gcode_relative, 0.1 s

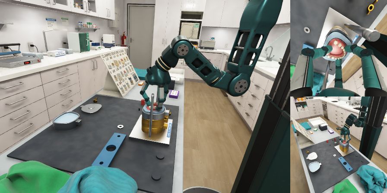R 382 112 1014, 0 -1 -100, -100 -3 0, 37, tips 0 -28 151, 23 13 152, -22 13 151. Base. Camera 253 690 1287, 27 -89 -38, -95 -31 5

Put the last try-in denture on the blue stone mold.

G91 G1 X0.0 Y0.0 Z0.0 A0.0 B0.0 C0.0 S39.4
M100 (index) 1.5 0.8 -0.6
M100 (middle) -1.5 0.8 -0.6
